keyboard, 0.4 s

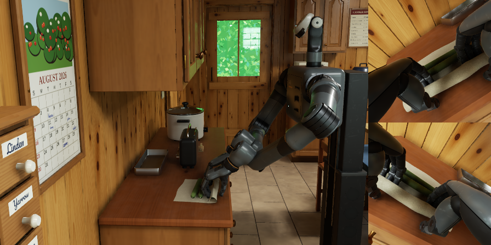R 132 597 1600, -7 99 -14, -99 -5 12, 38, tips 16 18 123, 26 73 124, 6 72 124, -15 72 121. L 112 596 1484, -3 99 15, 99 5 -13, 33, tips 16 -19 124, 25 -68 125, 6 -69 125, -15 -69 121. Base. Camera 1519, 0 20 98, 100 2 0

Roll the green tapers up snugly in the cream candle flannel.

R> a6 w1 x21 index 0 -4 0 middle 0 -4 0 ring 2 -7 0 L> a4 x26 thumb 0 -4 0 index -1 8 0 middle 0 7 0 ring 1 6 0
